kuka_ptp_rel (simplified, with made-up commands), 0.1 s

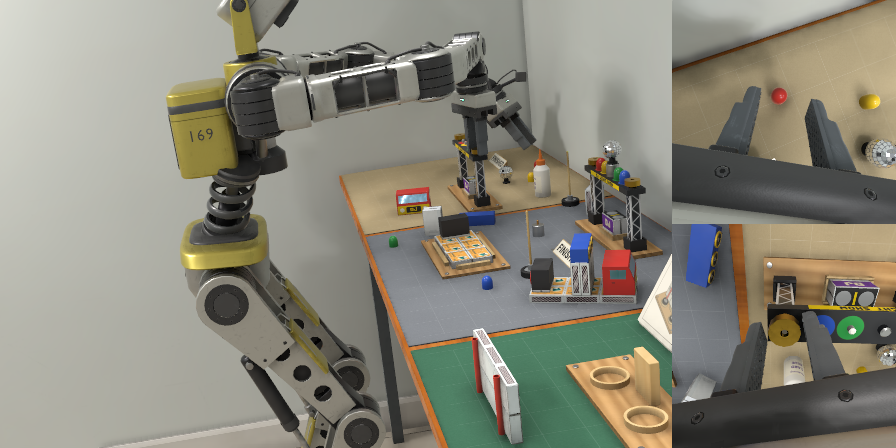R joints 92 -2 -89 65 -89 91 -128, 480 63 134, 0 0 -100, -25 97 0, 32. L joints 85 42 -101 51 -64 46 -35, 663 320 69, 48 -32 -82, -55 -83 0, 40. Torso joints 376. Base. Camera 73 -1685 542, 5 96 -29, 99 -9 -14

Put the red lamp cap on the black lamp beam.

R: GRIP(15.2)
